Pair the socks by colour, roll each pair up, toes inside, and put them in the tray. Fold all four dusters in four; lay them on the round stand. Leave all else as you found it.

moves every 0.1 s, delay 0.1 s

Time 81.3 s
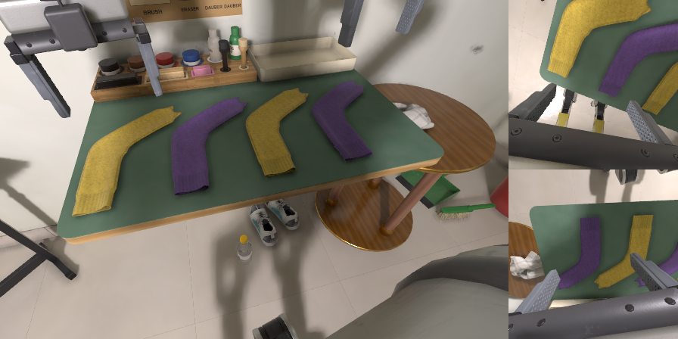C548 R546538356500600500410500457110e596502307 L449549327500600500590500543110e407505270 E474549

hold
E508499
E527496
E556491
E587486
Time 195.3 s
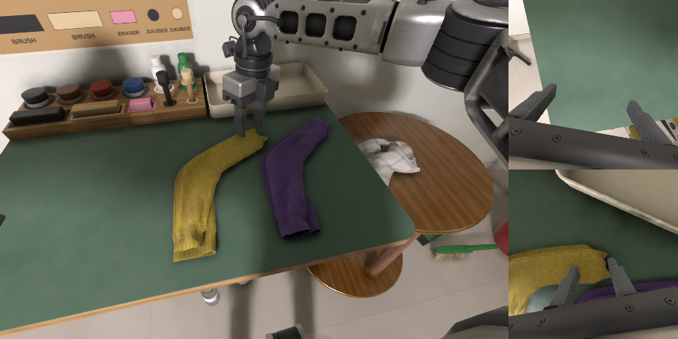C548 R496586358494600494568509573045e560527323 L404568294504597525599500484110e369526217 E485548

R503502500499500500500
R506504500499500501500
R507508500498501502500
R506512500
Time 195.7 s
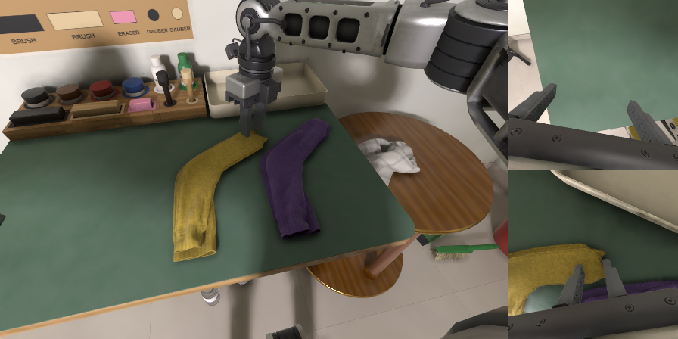C548 R498587359493599493568510573030e561528323 L404568294504597525599500484110e369526217 E485548

R504510500499500501500
R501505500
hold
hold
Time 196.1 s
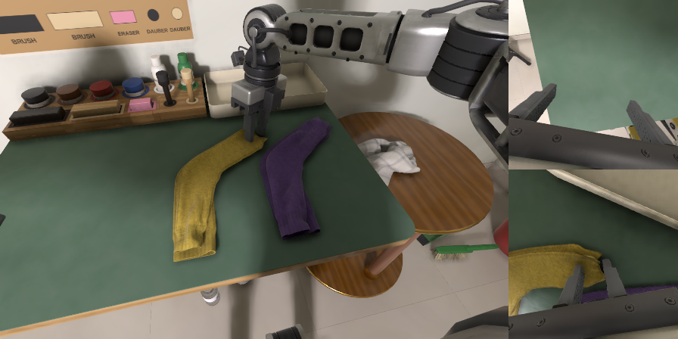C548 R499591359491599491568512572030e563530322 L404568294504597525599500484110e369526217 E485548

hold
R500501500
R500502500
hold
R500501500
R500501500
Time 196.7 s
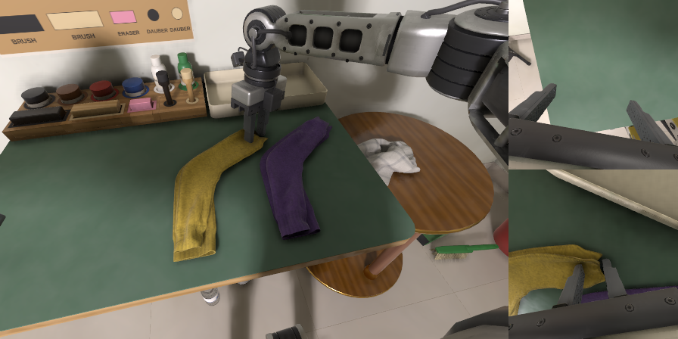C548 R499591359491599491568512572030e563530322 L404568294504597525599500484110e369526217 E485548

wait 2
R500501500500500500497
R500502500500500500508
R500502499500500500497
R499502499
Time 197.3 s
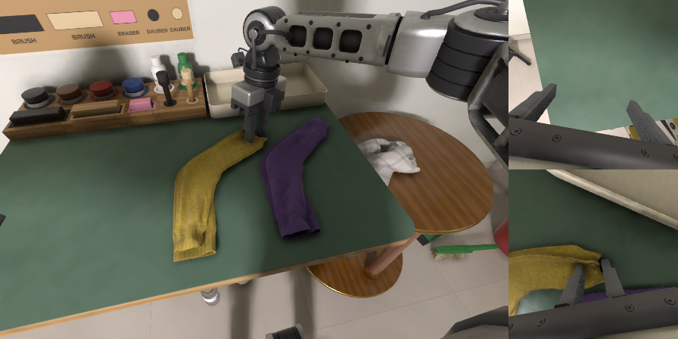C548 R499591359491599491568512572028e563530323 L404568294504597525599500484110e369526217 E485548

hold
R499502499499500500497
hold
R499502498500500500497
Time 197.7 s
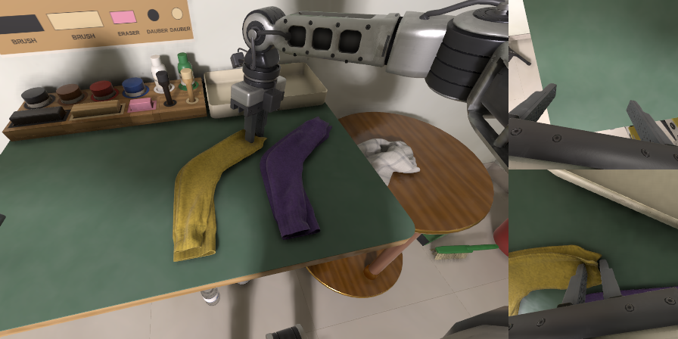C548 R499591358491599491568513572021e562530323 L404568294504597525599500484110e369526217 E485548

hold
R499502499500500500497
R498502498
R499502498500500500497
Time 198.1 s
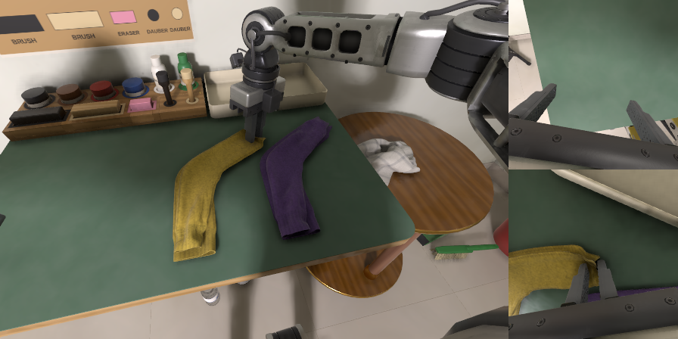C548 R498591358491599491568512572015e563530323 L404568294504597525599500484110e369526217 E485548

hold
R499502499500500499497
hold
R499502499500500500497
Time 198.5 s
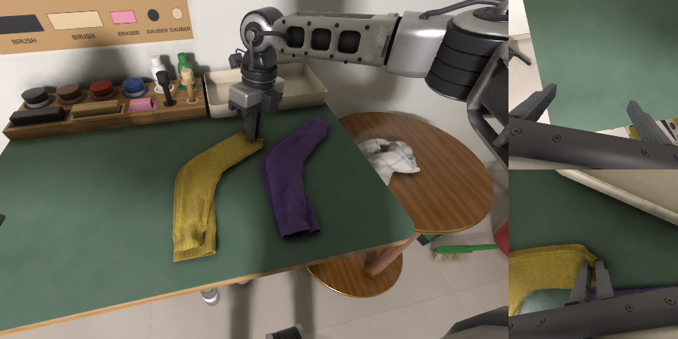C548 R498591357492599491568512572009e562530323 L404568294504597525599500484110e369526217 E485548

hold
hold
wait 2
R500503500499500500496
R500503500499500500497
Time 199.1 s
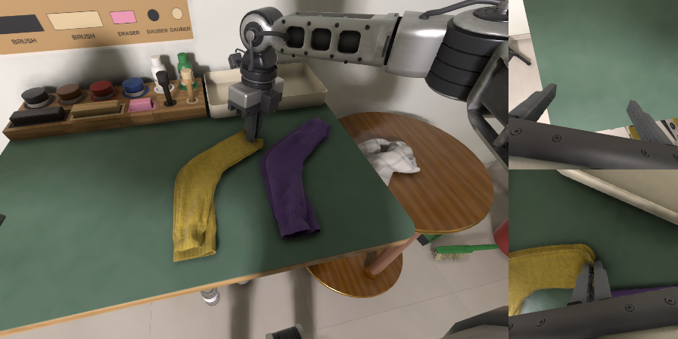C548 R497591357491599491568512572004e562530323 L404568294504597525599500484110e369526217 E485548

hold
hold
hold
R500503500500500499508
hold
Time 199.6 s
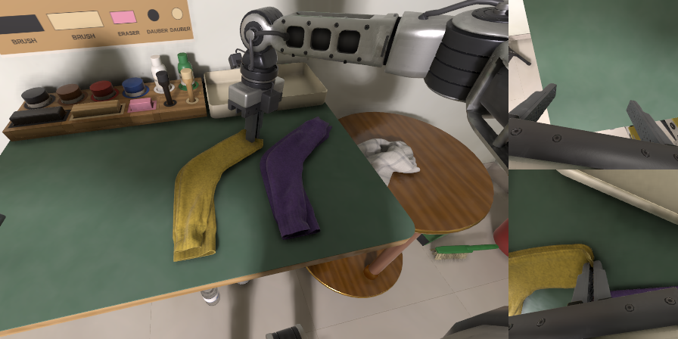C548 R497591357491599491568513572004e562530323 L404568294504597525599500484110e369526217 E485548

R500503500500500500508
hold
hold
R500499499502500499492
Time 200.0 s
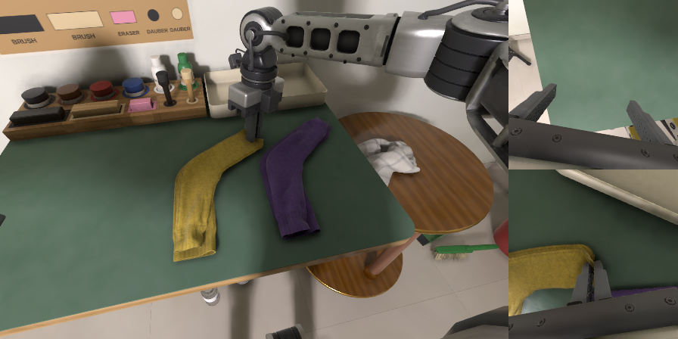C548 R498591357491599491568513572005e562530323 L404568294504597525599500484110e369526217 E485548

R500494498504499497500
R499488498505499495500
R497483497506500495500
R496481496507500494500
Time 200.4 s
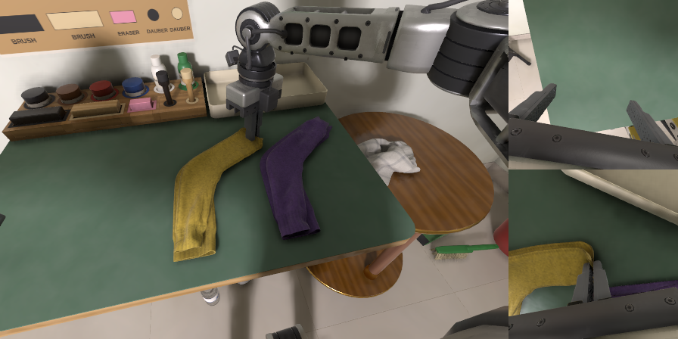C548 R497589357495600495568507573004e562528323 L404568294504597525599500484110e369526216 E485548

R496480495507500494500
R495480494506500494500
R495481493506500494500
R495485494505500495500
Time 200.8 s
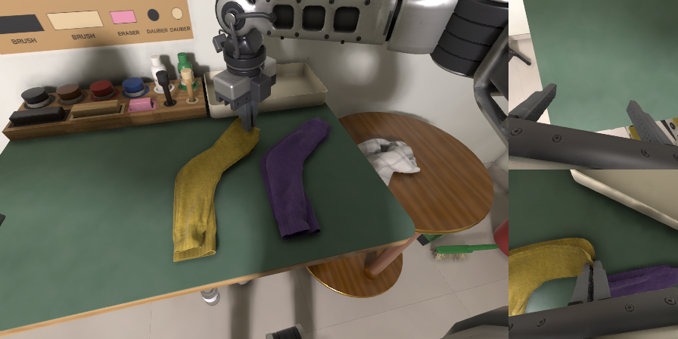C548 R496580354504600505568494573004e559522323 L404568294504597525599500484110e369526217 E485548

R496490496503500497500
R498495498501500498500
hold
hold
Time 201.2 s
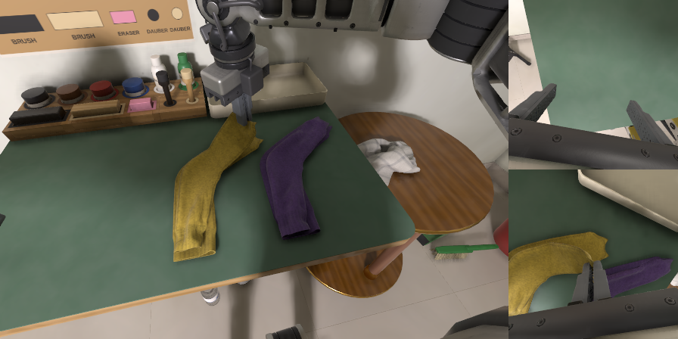C548 R494575353509599510568486572004e557518322 L404568294504597525599500484110e369526217 E485548

hold
R501503502499500501500
R503507503498500503500
R504512505496500504500
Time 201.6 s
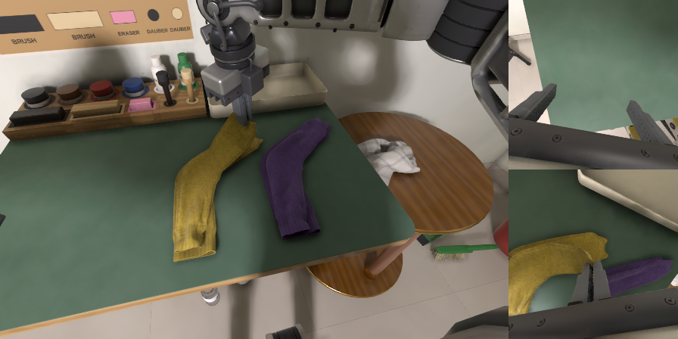C548 R494576353508599509568488573004e557518322 L404568294504597525599500484110e369526217 E485548

R504515506495500505500
R504516506494500506500
R505516506494500506500
R504517505494500505500
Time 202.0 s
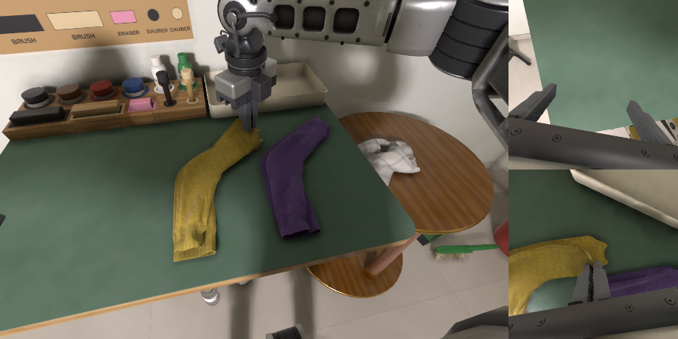C548 R496582355500600501568499573004e560523323 L404568294504597525599500484110e369526217 E485548

R503516505495500505500
R502513503496500504500
R502509502497500503500
R501505501498500502500
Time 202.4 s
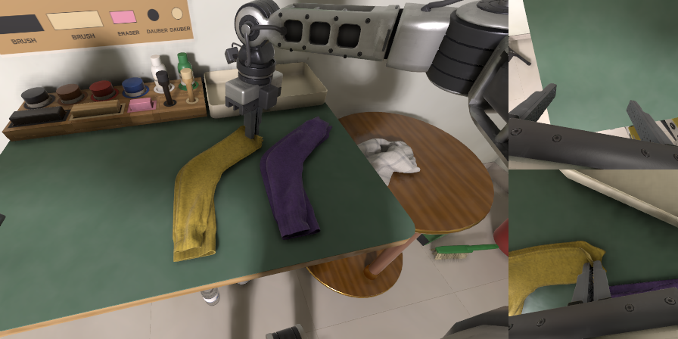C548 R497589357493600493568509573004e562529323 L404568294504597525599500484110e369526216 E485548

hold
hold
hold
R499497500500500500526
R499494499500500499500
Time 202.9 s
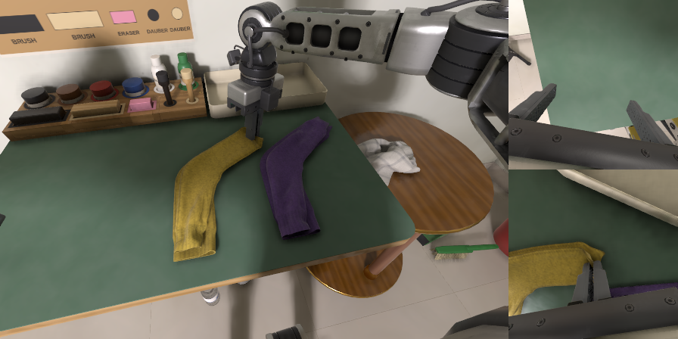C548 R498590357492599493568511573004e562529322 L404568294504597525599500484110e369526217 E485548

R498491499
R498489499501500499500
R499488499502500499500
R499488499
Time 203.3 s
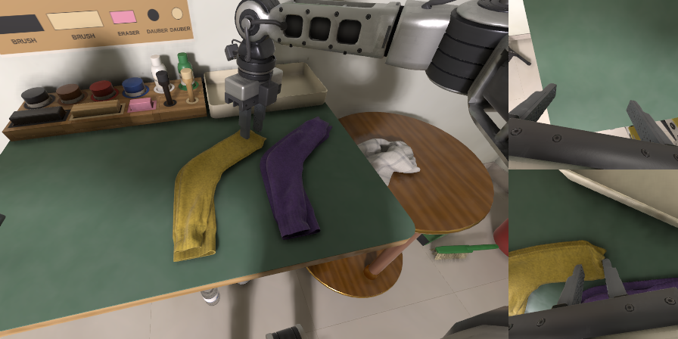C548 R497585357494600494568509573030e562527323 L404568294504597525599500484110e369526216 E485548

R499491499501501499500
R499493499
R500496500500500499500
hold
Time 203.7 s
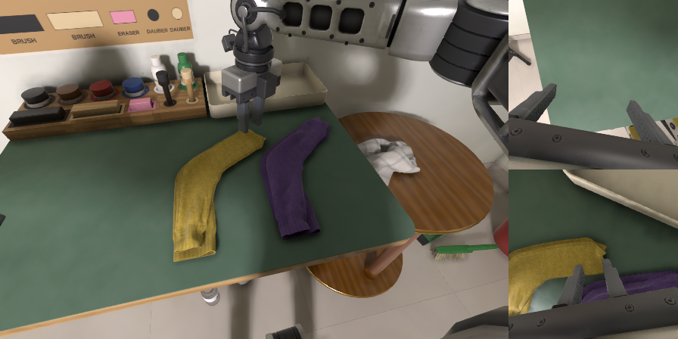C548 R496581356495600495569507572030e561525323 L404568294504597525599500484110e369526217 E485548

hold
hold
R499500499500503500540
R498499498500506499540
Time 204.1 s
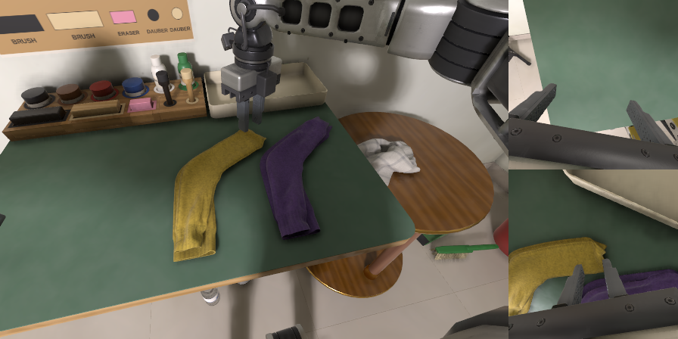C548 R496581356495600495570507571048e561525323 L404568294504597525599500484110e369526217 E485548

R497497497501510499540
R495496497501513499520
R495496497500514499500
R495497496500515499500
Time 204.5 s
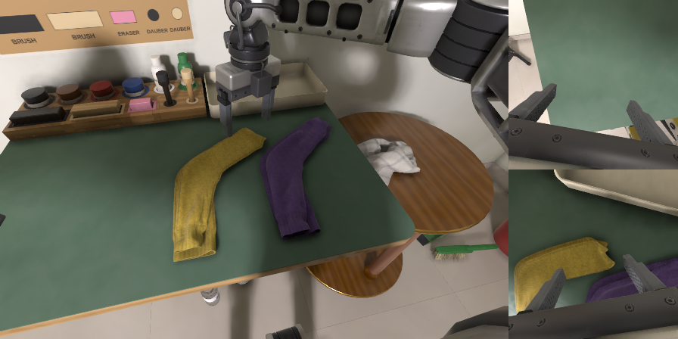C548 R495580355496600496581505558090e560524323 L404568294504597525599500484110e369526217 E485548

R495497496501516499500
R495497497501516499500
R495498497501515499500
R495498496500515498500
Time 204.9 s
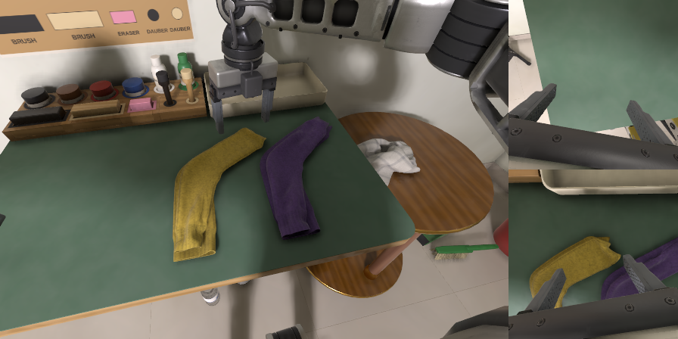C548 R493579354497600498592503539090e559523323 L404568294504597525599500484110e369526217 E485548

R495498496500515498500
R496499496501516499500
R496499496501516499500e496495500
R497499497500515499500e495494500
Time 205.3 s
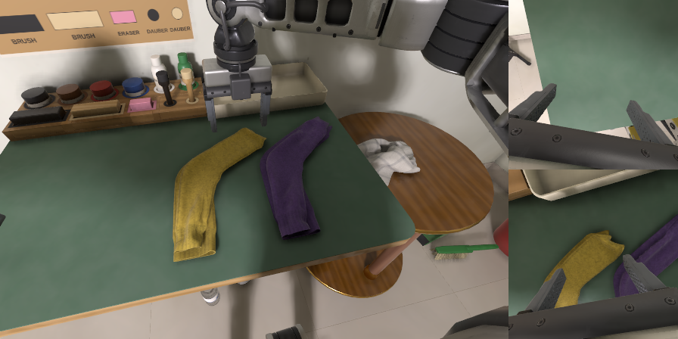C548 R490578352499600500599501514090e557521323 L404568294504597525599500484110e369526217 E485548

R496500497500515499500
R496501497500516500500
R496500496500515500500
R496500496500515500500
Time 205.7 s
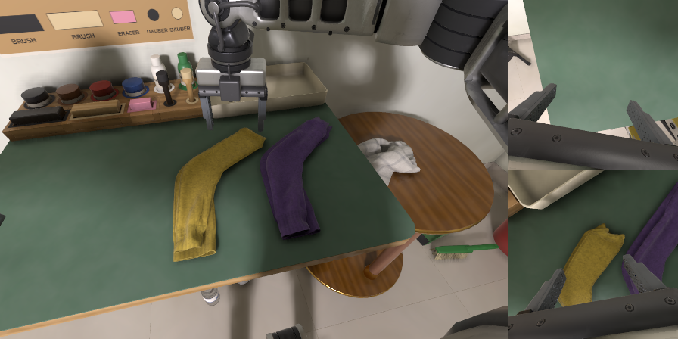C548 R489578350500600500600500490090e555520323 L404568294504597525599500484110e369526217 E485548

R496501496500515500500
R496502496500516500500
R497502496500516500500
R497502496500515500500
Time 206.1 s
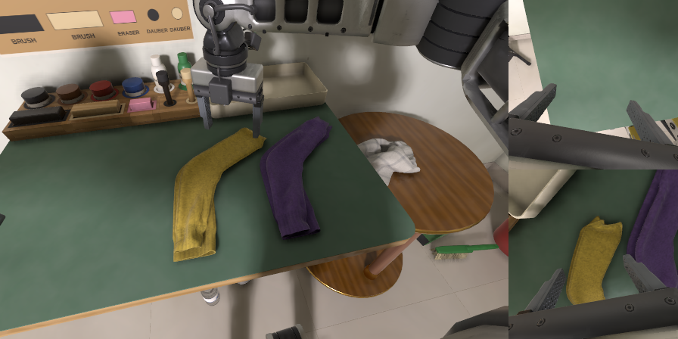C548 R487579349500600500594500467090e554520323 L404568294504597525599500484110e369526217 E485548

R497502496500515500500
R497503496500516500500
R498503497500516500500
R498504498500515500500
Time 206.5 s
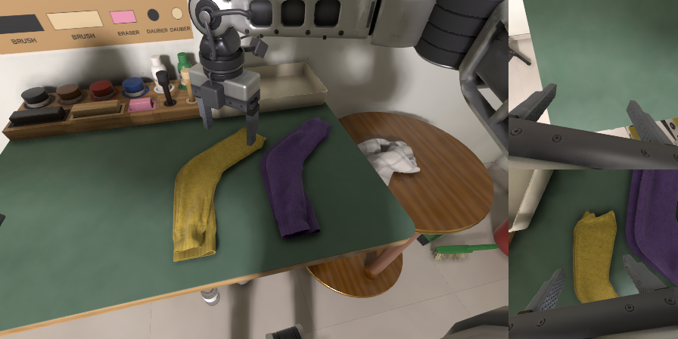C548 R486580347500600500586500448090e554520323 L404568294504597525599500484110e369526217 E485548

R498505499500514500500
R499507499500513500500
R500512500500508500500
R501515500
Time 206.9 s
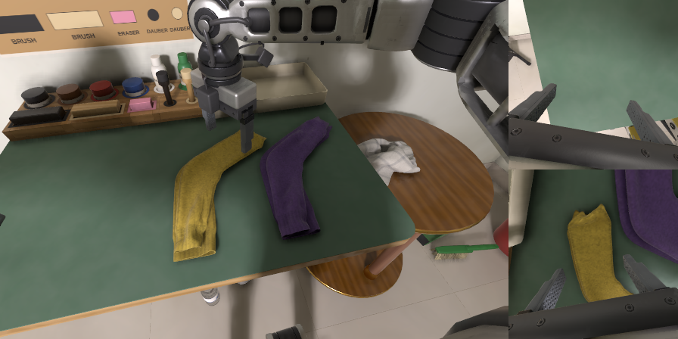C548 R485583347500600500573500432090e553521323 L404568294504597525599500484110e369526217 E485548

R500510500
hold
hold
hold
R500503500500500500494
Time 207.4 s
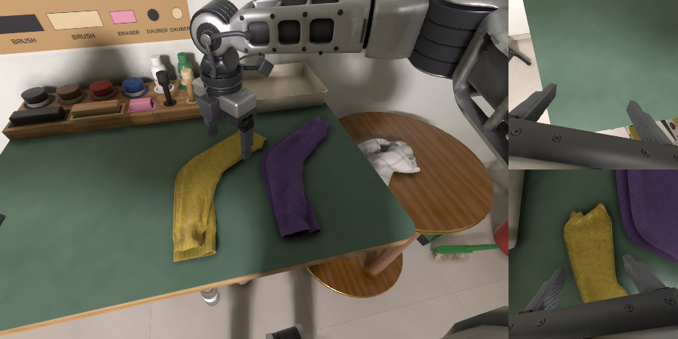C548 R485586347500600500573500432090e553523323 L404568294504597525599500484110e369526217 E485548

R500506500
R499510500
R499512501
R499511501
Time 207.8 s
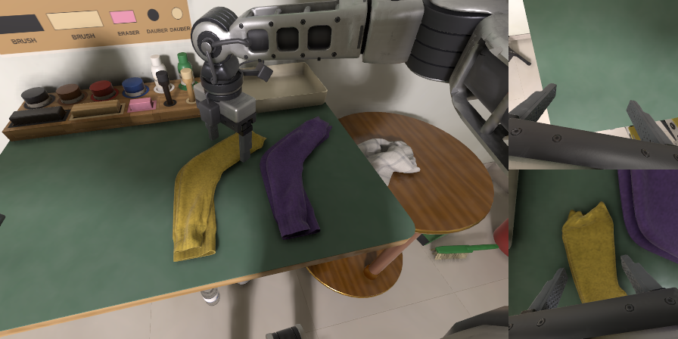C548 R485590347500600500573500432084e553525323 L404568294504597525599500484110e369526217 E485548

R500508501
R500505500
hold
hold
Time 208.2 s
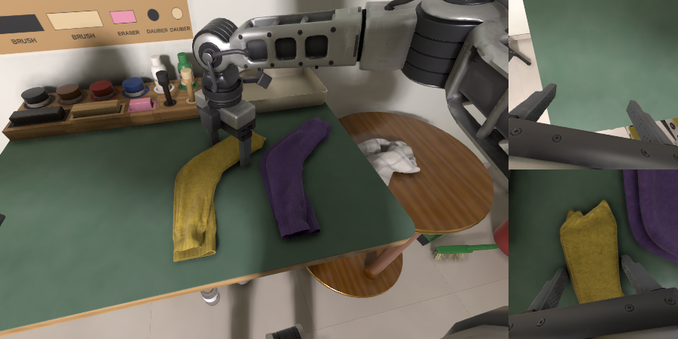C548 R485592347500600500573500432084e552526323 L404568294504597525599500484110e369526217 E485548

R500500500500500500497
hold
R500500500500500500497
hold
R500500500500500500497
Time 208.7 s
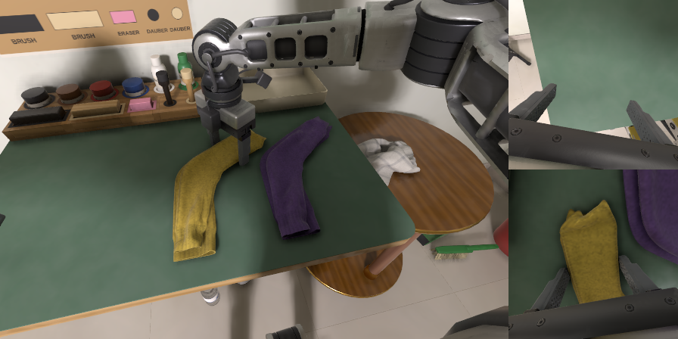C548 R485592347500600500573500432078e552526323 L404568294504597525599500484110e369526217 E485548

hold
R500500500500500500497
hold
R500500500500500500497
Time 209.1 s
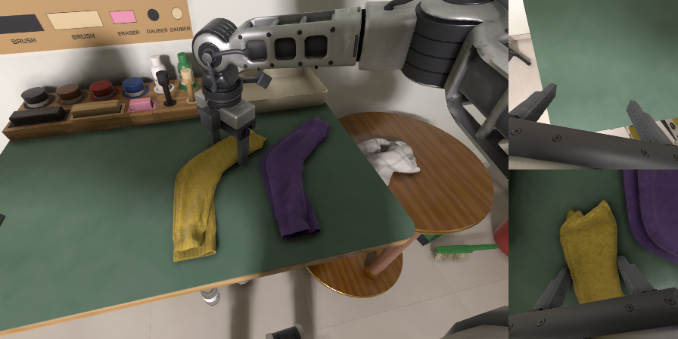C548 R485592347500600500573500432072e552526323 L404568294504597525599500484110e369526217 E485548

hold
R500500500500500500497
hold
R500500500500500500497
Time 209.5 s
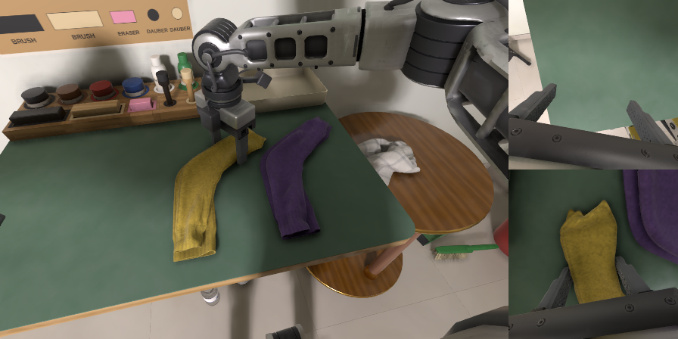C548 R485592347500600500573500432066e552526323 L404568294504597525599500484110e369526217 E485548

hold
R500500500500500500497
hold
R500500500500500500497
